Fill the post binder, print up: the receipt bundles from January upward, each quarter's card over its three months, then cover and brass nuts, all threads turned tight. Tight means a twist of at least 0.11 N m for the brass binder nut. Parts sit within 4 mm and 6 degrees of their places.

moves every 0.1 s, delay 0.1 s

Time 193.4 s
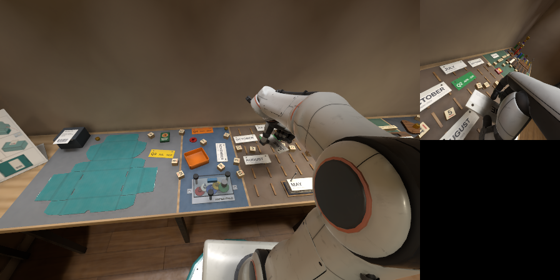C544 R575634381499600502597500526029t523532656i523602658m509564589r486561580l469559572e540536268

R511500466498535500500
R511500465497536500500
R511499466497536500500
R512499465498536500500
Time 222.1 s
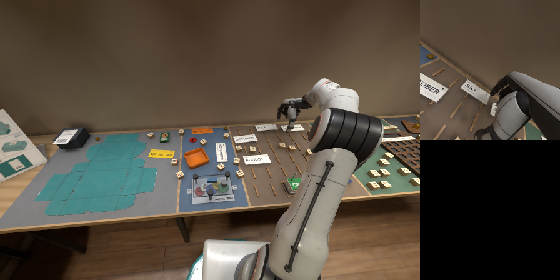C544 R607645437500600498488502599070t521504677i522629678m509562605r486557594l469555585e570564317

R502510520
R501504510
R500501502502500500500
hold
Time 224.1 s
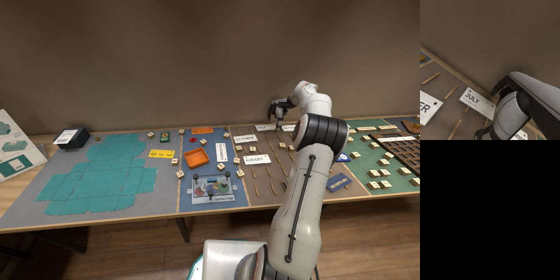C544 R595656448501600494488506599070t521504677i522629678m509562605r485557594l469555585e566571325

R498511499500500500500
hold
hold
hold
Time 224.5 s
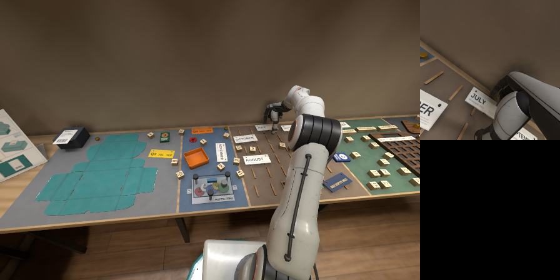C544 R594661448501600493488507599070t521504677i522629678m509562605r485557594l469555585e566571326

hold
R500504499
R499508499
R499507499
R499503499t500502500i500498500
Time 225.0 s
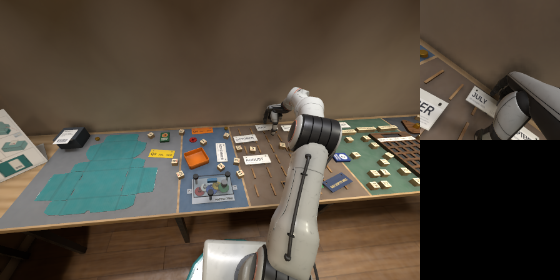C544 R594663448501600493488507599070t521504677i522629678m509562605r486557594l469555585e566572326

R500501498t500506500i500495500m500500499r500501499
R500500497t500503500i500498500m500500501r500501500
R501499496t500505500i500496500m500501500
R500499496t501514500i501486500m500500497r500500497l501500497
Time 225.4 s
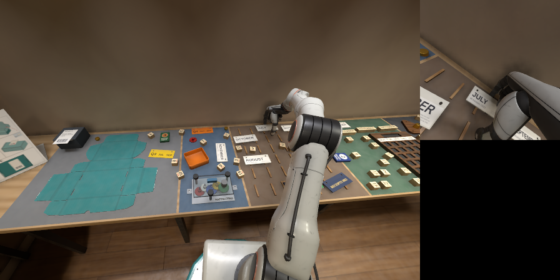C544 R594664447501600493488507599065t521508677i522626678m509562606r486557593l469555585e566571326

R500499496t501526499i501475499m500499495r500500496l501501496
R500499496t500501500i500499500m500500501r500500501l501500501
R500499496t499493500i499507500m500500503
R500499496t499491500i499508500l500500502
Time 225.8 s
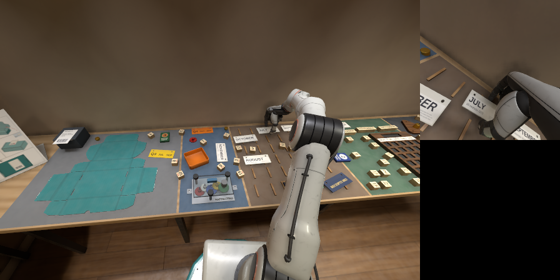C544 R594664446501600493488507599050t522518677i522616678m509562604r486557593l470556584e566570325

R500499496t500498500i500501500l500500501
R500499496t500503500i500498500
R500499496t500502500i500498500
R500499496t500504500
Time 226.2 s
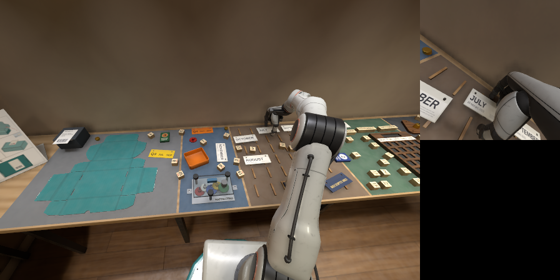C544 R595664444501600493488507599050t521518677i522616678m509562605r486557594l470556585e566569324

R500499496t500504500i500497500
R500499496t501514499i501486499m500500497r500500497l501500497
R500498498t500502500i500498500m500500501r500499500l501500500
R498497501t501510499i501490499m500500498r500500498l500500498
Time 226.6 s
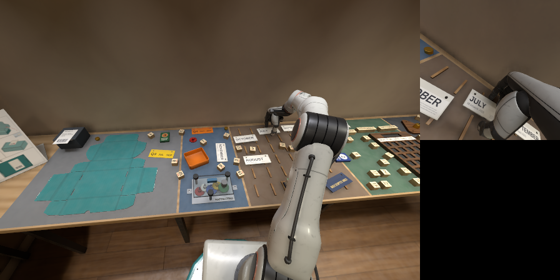C544 R595664443501600493488507599036t522527676i522607678m509562604r486557592l470556583e566568323

R490498502502500500500t500494499i499504496m500500502r500500502l500500501
R482501502504500500500t500498493i500500491l500500501
R480504501505500500500t499497492i499502491
R483505500504500501500i500498491
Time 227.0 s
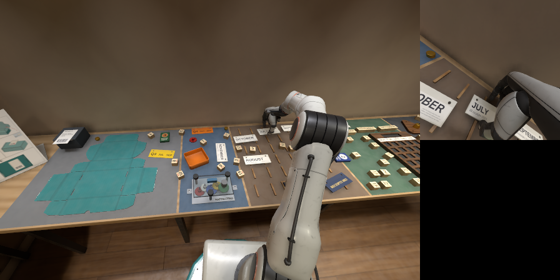C544 R588665445501600498488502599038t522525670i522607669m509562606r486557594l469555585e563565322

R491503500t500502494i500498494
R497501500501500500500t502512490i503485490
Rt502511488i502491492
Rt502502494i501500495
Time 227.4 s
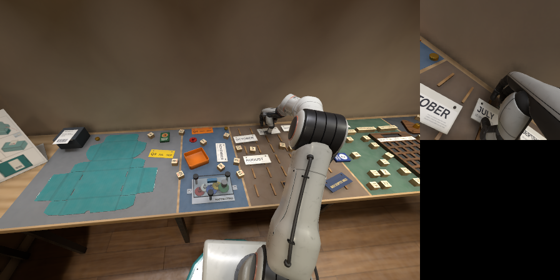C544 R586666445500600500488500599022t523535659i524595658m509562606r486557594l469555585e562564321

Rt498493502i498510505
R500498499t498492505
hold
Rt498499501
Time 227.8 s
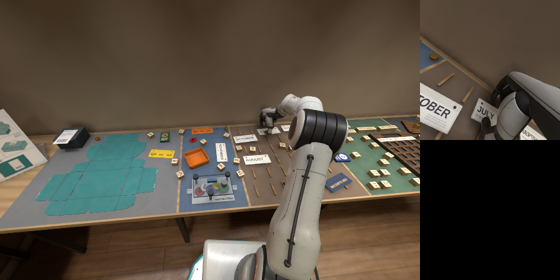C544 R586666445500600500488500599035t522528662i522605663m509562606r486557594l469555585e562564321

hold
R500499497500499500500
R500499495500498500500t501500500
R500499494500497500500
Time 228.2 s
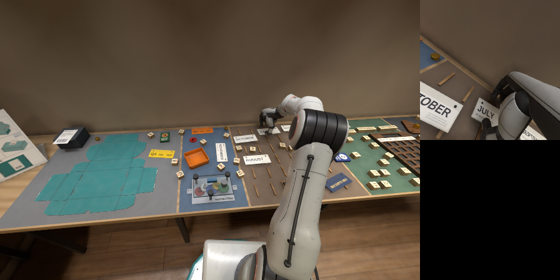C544 R586666444500600500487500599034t521528662i522605663m509562606r486557594l469555585e562564321

R500500494500497500500
R500503495
R500505498
R500505499
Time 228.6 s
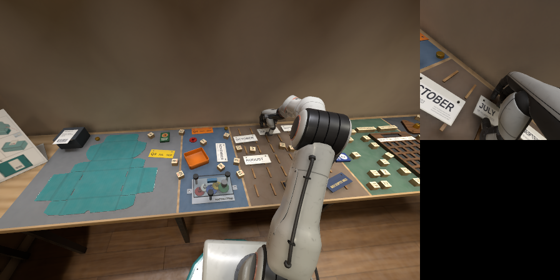C544 R586667443500600500484500599034t522528662i522605663m509562606r486557594l469555585e563564320

R500503499t501502497i501498497
R500502499t500503499i500497499m500500499r500500499l501500499
R500502499t501502497i501498497m499500500r500500499l501500500
R500502499t501504494i501496495m499500500r500501500
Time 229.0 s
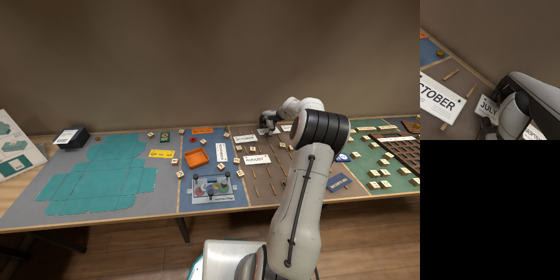C544 R586669443500600500484500599031t522530660i522603661m509562605r486557593l470555584e563564321

R500501500i500501500m500500501r500500501
Rt501503497m501500500
Rt499499503i500498499
Rt499501503i501493496m500500496r500500497l500500497
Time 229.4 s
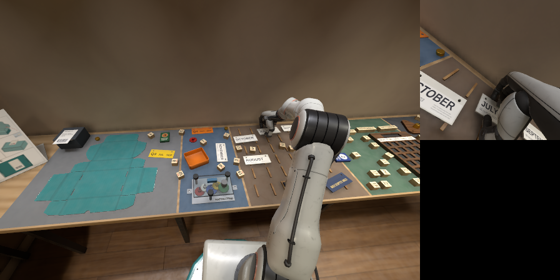C544 R586669443500600500484500599029t523532656i523603660m509562606r486557594l470555585e563565321

Rt500505502i502491496m500499495r500500496l501500496
Rt500505500i501495498r500500496
Rt500504500i500498500m500500495r500500496l501501496
Rm500500496r500500496
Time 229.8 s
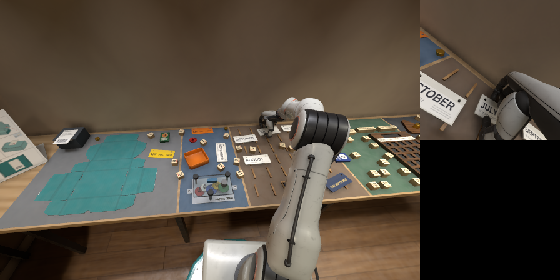C544 R586669443500600500484500599029t522531659i523600658m509561600r486557589l470556580e563565321

R500498499i500497499m500500496r500501496l500501497
R500496499i500498499m500501497l500501498
R500493499t501503498i501497498m500501499r499502498
R500489499t501504497
